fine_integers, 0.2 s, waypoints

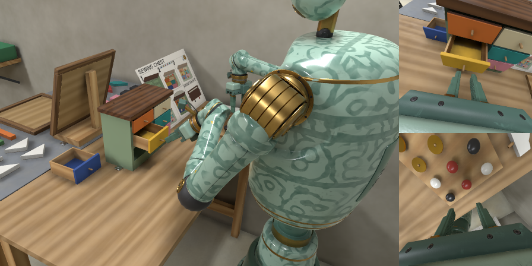R 429 -367 118, -12 7 -99, -31 -95 -3, 50. L 461 50 143, 75 14 -64, 17 -98 -1, 22. Base. Camera -166 798 716, 49 -72 -49, -81 -59 5
42865,-36744,11780,-30451,4747,1956,4991,46090,5040,14302,-27675,-2388,-12901,2248,0,0,0

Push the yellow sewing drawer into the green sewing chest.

42897,-36758,11764,-30457,4747,1959,4991,47693,5894,13182,-27680,-2406,-12863,2248,1,9,1
